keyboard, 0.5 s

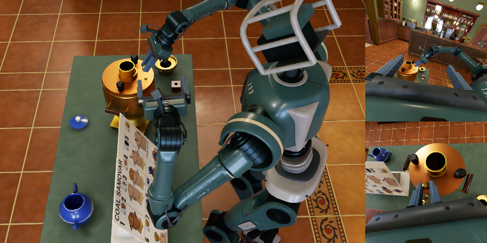R -133 1142 1230, -55 82 -16, -28 0 96, 18. L -57 905 906, -12 7 99, 99 -3 12, 110. Base. Camera 1462, 0 76 65, 100 0 0

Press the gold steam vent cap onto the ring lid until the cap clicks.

R> f34 x9
